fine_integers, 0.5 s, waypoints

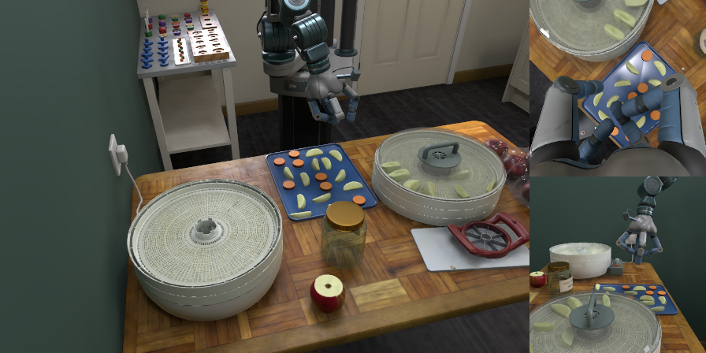R 510 148 184, 4 30 -95, 38 -89 -26, 22, tips 0 -45 157, 20 0 125, 0 -4 146, -20 0 125. Base. Camera 1539 165 772, -78 -17 -60, -18 98 -5
51016,14792,18419,-27958,-5380,-1404,2193,0,-4495,15729,2050,0,12457,0,-403,14631,-2050,0,12457,0,0,0

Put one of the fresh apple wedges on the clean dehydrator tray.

51664,15376,14602,-27698,3829,-715,2239,0,-4485,15717,2048,0,12446,0,-407,14630,-2048,0,12446,0,0,0
